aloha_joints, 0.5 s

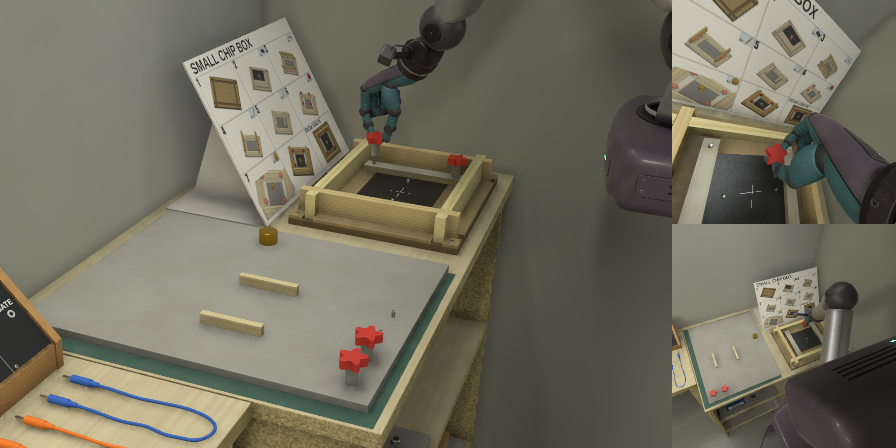R joints 28 48 0 100 -16 -6 14, 558 -250 124, -1 0 -100, 90 -44 0, 10, tips 15 29 124, 15 64 125, 7 45 63, -10 43 56, -22 42 51. Torso joints 844. Base. Camera 134 1229 630, 29 -87 -41, -94 -34 4
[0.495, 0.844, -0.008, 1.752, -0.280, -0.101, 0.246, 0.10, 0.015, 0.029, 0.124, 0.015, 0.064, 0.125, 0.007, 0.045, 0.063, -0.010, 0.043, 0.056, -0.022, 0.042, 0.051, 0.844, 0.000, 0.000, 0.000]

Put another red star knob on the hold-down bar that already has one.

[0.769, 1.056, 0.201, 1.456, -0.435, 0.006, 0.137, 0.00, 0.017, 0.048, 0.118, 0.018, 0.045, 0.118, 0.007, 0.045, 0.063, -0.010, 0.044, 0.055, -0.021, 0.042, 0.051, 0.844, 0.000, 0.000, 0.000]
